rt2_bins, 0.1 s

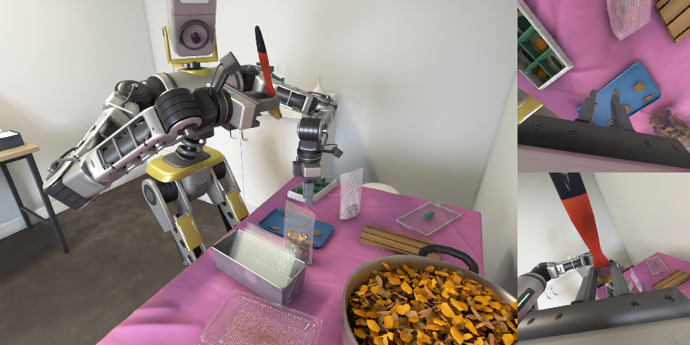R 443 -119 396, 6 100 -7, 96 -8 -25, 25. L 431 65 77, -1 0 -100, 69 -72 -1, 26. Base. Camera 845 -591 520, -62 66 -42, 74 67 -4

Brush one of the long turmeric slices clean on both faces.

0 128 128 128 128 128 128 220 131 118 121 128 128 144 194 128 128 128
